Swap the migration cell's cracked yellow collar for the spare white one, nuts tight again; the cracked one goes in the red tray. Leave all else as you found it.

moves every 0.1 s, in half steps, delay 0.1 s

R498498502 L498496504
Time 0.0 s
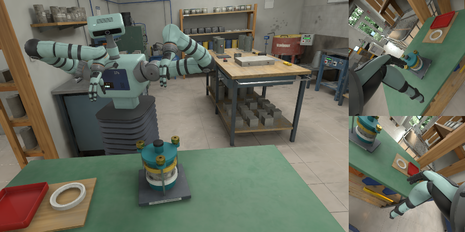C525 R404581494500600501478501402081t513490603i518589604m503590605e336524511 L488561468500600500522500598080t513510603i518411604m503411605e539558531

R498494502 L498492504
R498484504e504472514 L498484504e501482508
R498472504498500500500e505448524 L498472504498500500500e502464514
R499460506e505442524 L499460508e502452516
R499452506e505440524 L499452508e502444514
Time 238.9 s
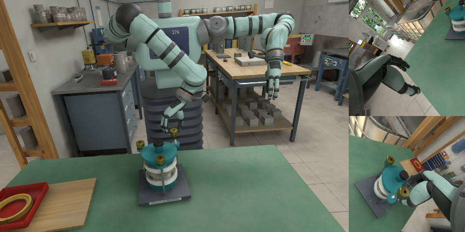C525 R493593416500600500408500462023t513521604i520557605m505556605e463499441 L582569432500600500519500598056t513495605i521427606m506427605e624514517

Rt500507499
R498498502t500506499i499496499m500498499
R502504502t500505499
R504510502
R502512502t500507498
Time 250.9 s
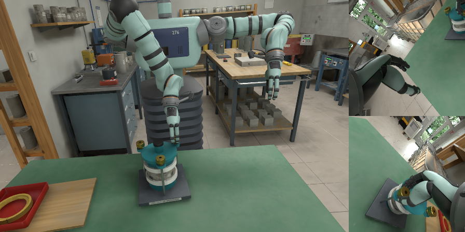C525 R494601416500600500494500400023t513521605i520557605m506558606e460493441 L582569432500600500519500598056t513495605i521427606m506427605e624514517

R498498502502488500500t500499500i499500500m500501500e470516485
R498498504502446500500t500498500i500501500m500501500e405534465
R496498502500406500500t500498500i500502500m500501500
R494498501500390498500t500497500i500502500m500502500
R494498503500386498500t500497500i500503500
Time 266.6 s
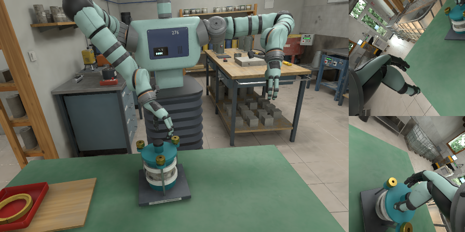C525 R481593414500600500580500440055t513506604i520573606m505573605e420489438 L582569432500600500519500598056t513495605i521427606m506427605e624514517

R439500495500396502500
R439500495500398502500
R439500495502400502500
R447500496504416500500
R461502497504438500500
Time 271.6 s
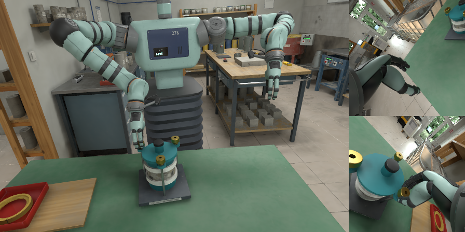C525 R463601412500600500494500400022t512521604i520555605m506556606e410507437 L582569432500600500519500598056t513495605i521427606m506427605e624514517

Rt501506499i500497499m500497499
Rt500499500i500501500m500501500
Rt500499500m500501500
Rt500499500i500502500m500502500
Rt500498500i500502500m500502500
Rt500495500i500506500m500505500
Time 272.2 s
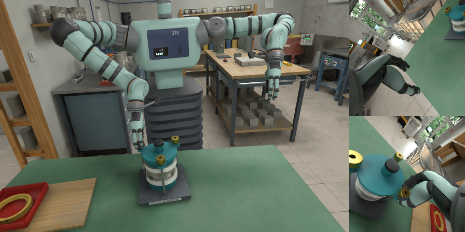C525 R463601412500600500494500400027t512518604i520557605m506559606e410507437 L582569432500600500519500598056t513495605i521427606m506427605e624514517

R498496502t501491500i500511500m500510500
Rt501488500i500514500m500513500
Rt501491500m500509499
R498498502
hold
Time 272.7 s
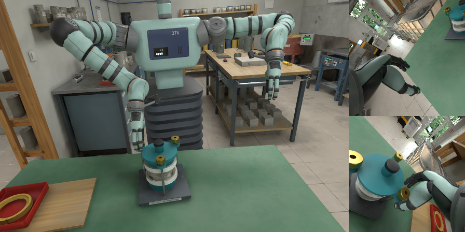C525 R463601412500600500494500400052t513507605i520572605m506572605e410507437 L582569432500600500519500598056t513495605i521427606m506427605e624514517

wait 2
R498494502
R498480502500496500500
R500464500500488500500
R505462491500462500500
R514470480500432500500e468470518
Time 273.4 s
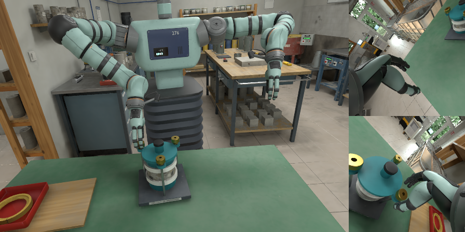C525 R464596411500600500503500400054t513506605i520573605m506572605e406502439 L582569431500600500519500598056t513495605i521427606m506427605e624514517

R523480469500412500500e485472512
R528488460502402500500e508472503
R529492456502398498500e541466493
R533496456500396498500
R533494456500396498500
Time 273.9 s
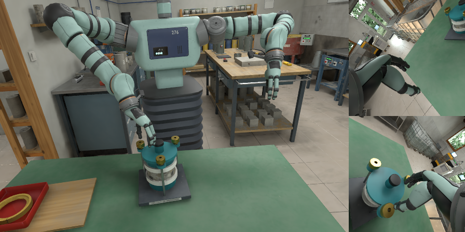C525 R471593401499600500579500439054t513506605i520573605m506572605e414493438 L582569432500600500519500598056t513495605i521427606m506427605e624514517

R535492458500396498500e580528476
R534494460500396500500e555572475
R528500462500402502500e550602478
R517500470502424502500e553602486 Le500498498
R508502479502448500500e556584495 Le502508496
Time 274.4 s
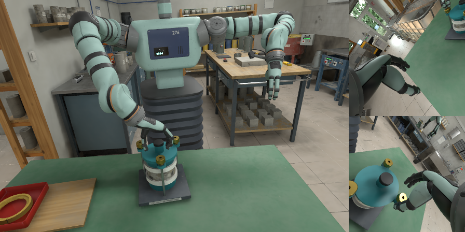C525 R481593389500600499595500530054t513506605i520573605m506572605e432511433 L582569431500600500519500598056t513495605i521427606m506427605e624513517

R505500491500472500500
R504496500500490500500
R500498504500496500500
hold
hold
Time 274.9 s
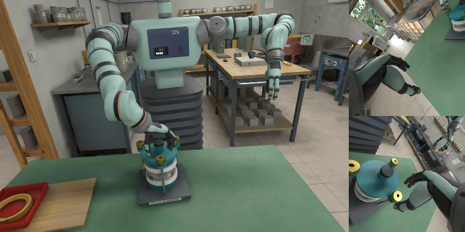C525 R483593387500600500587500548054t513506605i520573605m506572605e438518433 L582569432500600500519500598056t513495605i521427606m506427605e624514517

hold
hold
R498514502t500504500i500497500m500497500
R496530502t500509500i500492500m500492500
R496530502t500513500i500488500m500488500
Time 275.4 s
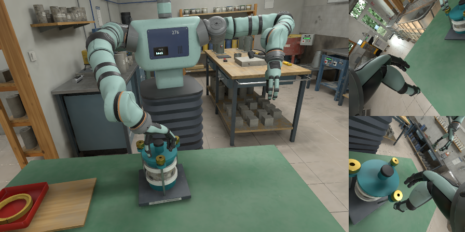C525 R483596387500600500587500548051t513507605i520571605m506571605e439522433 L582569432500600500519500598056t513495605i521427606m506427605e624514517

R496524502t500512500i500488500m500488500
R496516502t500511500i500488500m500488500
R498506502t500508500i500494500m500495500
Rt500499500m499500500
Rt500511497i499495498m500495498
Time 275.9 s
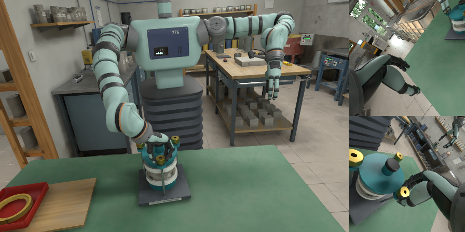C525 R482601386500600500588500548025t513520605i521557606m506557605e440526434 L582569432500600500519500598056t513495605i521427606m506427605e624514517

Rt502524491i498489496m500489495
Rt502525491i498489496
Rt502523492i498488497m499489496
hold
Rt502526491i498486496m499488496
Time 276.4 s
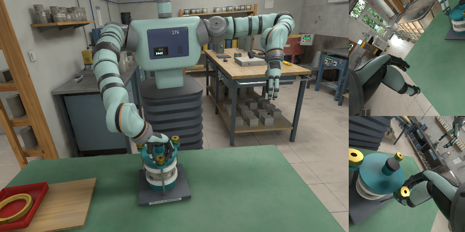C525 R482601386500600500588500548022t513522604i520556605m505556604e440527434 L582569432500600500519500598056t513495605i521427606m506427605e624514517

R498498504498502500500t502529489i498485495m500486495
R498498502498508500500
R496498502500518500500t502528489m500488495
R496498502500536500500t503528489
R498498502500558500500t504530487m499486494
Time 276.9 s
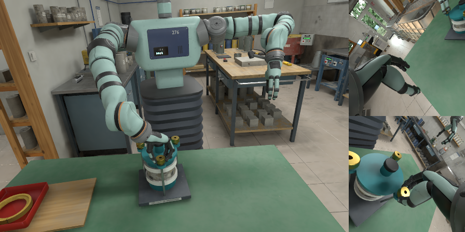C525 R482601387499600500594501534021t512521604i521555605m505556605e435521433 L582569432500600500519500598056t513495605i521427606m506427605e624514517

R498498502500582498500t504529488
R498498502500598498500m500487495
R500498502500606500500
R502498502500608500500
R502498502498608500500t505527490i497487496
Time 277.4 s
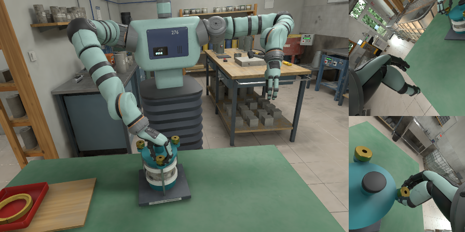C525 R482601387500600501589500454021t511522604i521555605m505556605e426508433 L582569432500600500519500598056t513495605i521427606m506427605e624514517

R502496500498608500500e582452508
R500496498498608500500t506526490i497488496m500488495e575478507
R500496498498608500500t506525491i497489496m500489495e555502504
R500496500500610502500t505524492i498489497m500490496e536528498
R500498500500608502500t504523492i498490497e521552493
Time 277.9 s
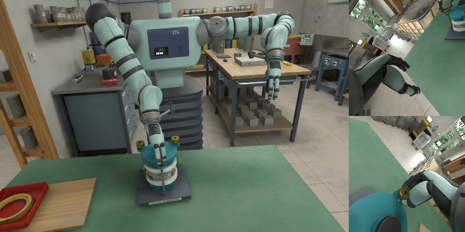C525 R482601387500600500494500400022t512521604i520555605m505555605e443500435 L583569432500600500519500598056t513495605i521427606m506427605e624514517

R500498500500608500500t504524492e532552498
R500496500500606500500t504523492m500491496
R500496500500600500500t504524492m499490496
R500496500498594500500
R500496500498588500500t504526491i498488496
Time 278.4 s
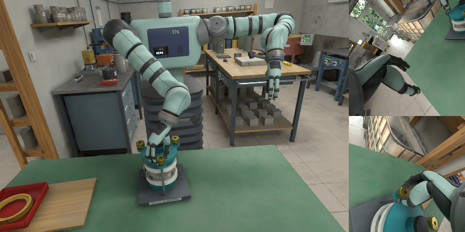C525 R482601387500600501418500443022t512521604i520555605m505555605e452510435 L583569432500600500519500598056t513495605i521427606m506427605e624514517

R500496500500576500500t505527490m500489495
R500496500500546498500i498487496
hold
R498496502498502500500m500488495
hold
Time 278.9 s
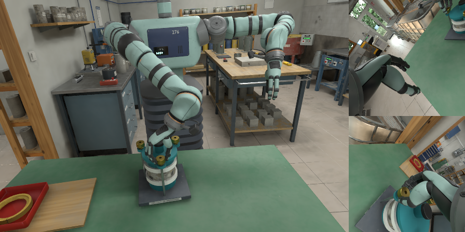C525 R482602387500600501401500485021t511521604i520555605m505556605e462522439 L582569432500600500519500598056t513495605i521427606m506427605e624514517

hold
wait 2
Rt503514497i499493498m500494498
R498496500500492500500t500501500i500500501m500499500
R498496500500454500500t500499500i500501500m500501500
R498496500500416500500t500499500i500502500m500501500
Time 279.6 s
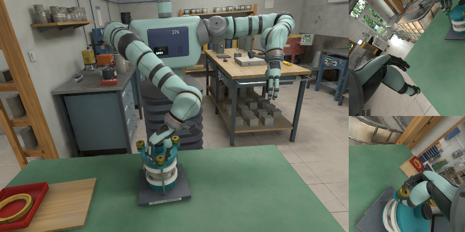C525 R482602386499600500403500477024t511520604i520556606m504557605e459518438 L582569432500600500519500598056t513495605i521427606m506427605e624514517

R498496500500400500500t500499499i500502499m500502499
R496498504502396498500t499498500i500503500m500503500
R496498504502396498500t500497500i500505500m500505500
R496496504502396500500m501503500
R498496504502396500500t501498500i500502500
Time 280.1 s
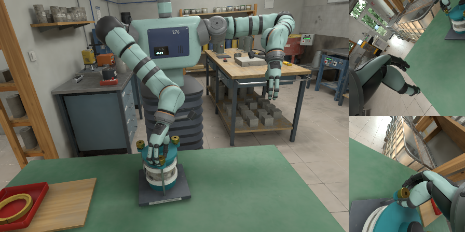C525 R482601386499600500463500407032t512516604i520561606m504562605e440506434 L582569432500600500519500598056t513495605i521427606m506427605e624514517

R498498504500404498500t501500500
R496498504500440498500
hold
R498498500500496498500
R500498502
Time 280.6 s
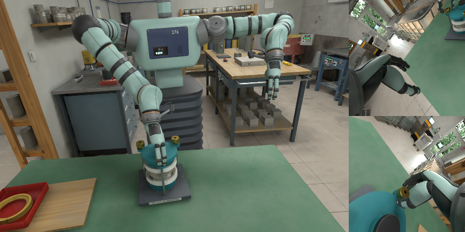C525 R482601387499600500519500402034t512516604i520562606m505562605e430506433 L582569431500600500519500598056t513495605i521427606m506427605e624514517

hold
Rt500503500i500496500m500498500
Rt500505500i500494500m500496500
Rt500505500i500494500m500496500
Rt500504500i500495500m500496500
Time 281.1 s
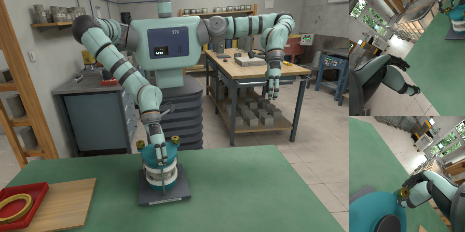C525 R483601387500600500519500402029t513518604i520559606m505560605e429506433 L582569432500600500519500598056t513495605i521427606m506427605e624514517

Rt500499500i500498500m500496500
Rt500501500i500498499m501500500
Rt501514497i499492498m500495498
Rt503526492i498487496m500490496
Rt503529489i498485495m499488495
Rt503528489m499488495
Rt503529488i497483494m499486494
Rt503529488
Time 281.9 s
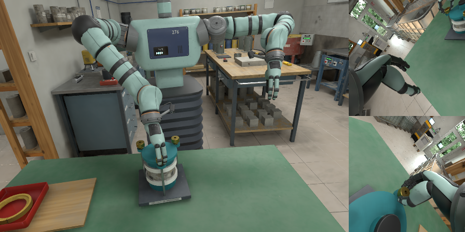C525 R482601387500600500519500402021t513522604i521555605m505557605e429506433 L582569432500600500519500598056t513495605i521427606m506427605e624514517

R498496500500502500500
R498496500500508500500
R498496500500518500500t503528489i497485495m500487495
R498496500500536500500t504527490m500488496e532498500
R496496500500556500500t505525491i497487496m500489496
R496496500500576500500t505523492i497488496m500490496
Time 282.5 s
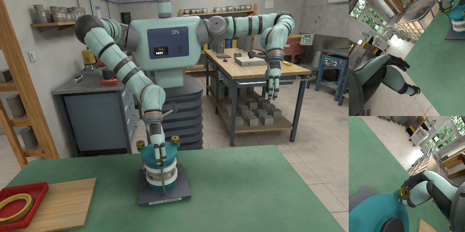C525 R483601387500600500498500400021t511522604i521554605m505557605e435506433 L582569432500600500519500598056t513495605i521427606m506427605e624515517

R496496500500590500500t505521493i497488496
R496496500498594500500t505520494i498489497m500491497
R496496500498588500500t506519494i498490497m500492497
R496496502500556500500
hold
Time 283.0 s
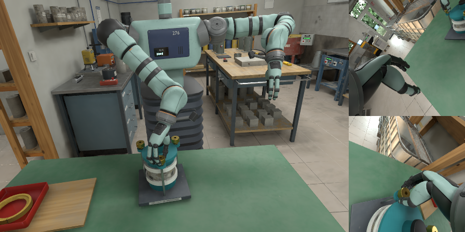C525 R483601386500600500427500432022t509521604i521554605m506557605e450511435 L583569431500600500519500598056t513495605i521427606m506427605e624515517

R496496504t509521494m499491497
Rt510523492i498489496m499489496
R496496504500506500500t510524492i498488496
R496496502500532500500
R496496502500560500500i497488496
